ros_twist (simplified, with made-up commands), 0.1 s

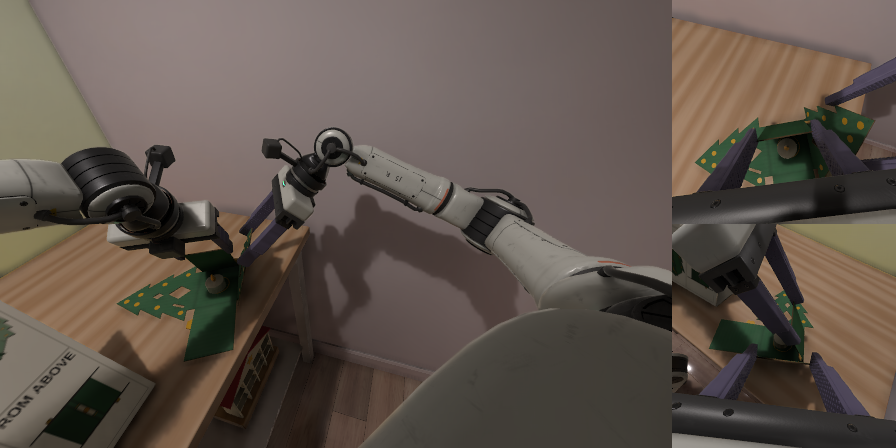R 542 -137 106, 28 65 -71, 92 -39 0, 78. L 583 -65 102, 48 -23 -85, -43 -90 0, 79. Base. Camera 138 -52 452, 62 -48 -62, -61 -79 0

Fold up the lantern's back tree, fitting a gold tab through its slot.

right_twist: {linear: {x: 0.002, y: 0.012, z: 0.005}, angular: {x: 0.00, y: 0.00, z: 0.00}}
right_gripper: {position: 0.073}
left_twist: {linear: {x: 0.000, y: 0.000, z: 0.000}, angular: {x: 0.00, y: 0.00, z: 0.00}}
left_gripper: {position: 0.076}
cmd_vel: {linear: {x: 0.000, y: 0.000}, angular: {z: 0.00}}
